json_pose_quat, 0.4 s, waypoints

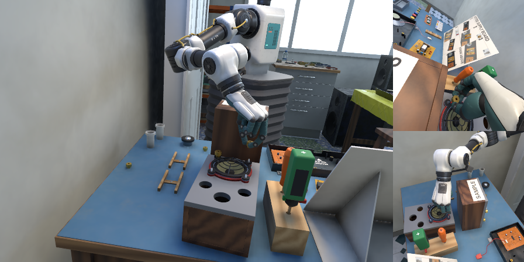R 461 -524 180, -1 1 -100, 94 33 0, 7, tips 16 36 124, 25 61 125, 6 56 125, -10 43 56, -22 42 51. Base. Camera 893 -1044 456, -73 58 -36, 60 80 7
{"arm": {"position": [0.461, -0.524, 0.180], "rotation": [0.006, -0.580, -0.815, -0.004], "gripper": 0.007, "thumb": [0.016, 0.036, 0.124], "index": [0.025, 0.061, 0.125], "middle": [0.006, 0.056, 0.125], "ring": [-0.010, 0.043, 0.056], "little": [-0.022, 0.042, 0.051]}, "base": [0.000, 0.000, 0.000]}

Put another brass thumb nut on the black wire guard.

{"arm": {"position": [0.465, -0.525, 0.177], "rotation": [0.003, -0.485, -0.874, -0.003], "gripper": 0.000, "thumb": [0.017, 0.055, 0.117], "index": [0.021, 0.046, 0.120], "middle": [0.006, 0.051, 0.122], "little": [-0.021, 0.041, 0.052]}, "base": [0.000, 0.000, 0.001]}
